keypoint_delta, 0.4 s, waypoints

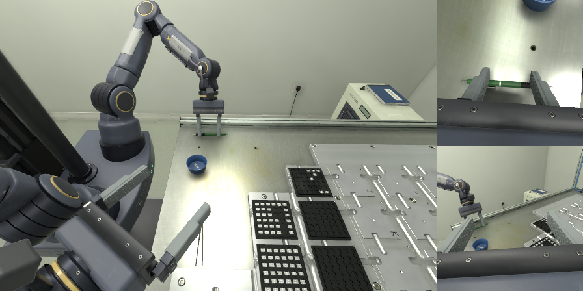R -70 253 149, 56 7 83, 83 -4 -55, 110. L -32 497 544, 1 86 -52, -100 0 -2, 60. Camera 517, 0 72 69, 100 -1 0

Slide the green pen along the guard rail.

R500500499 L502500513496500504496500498
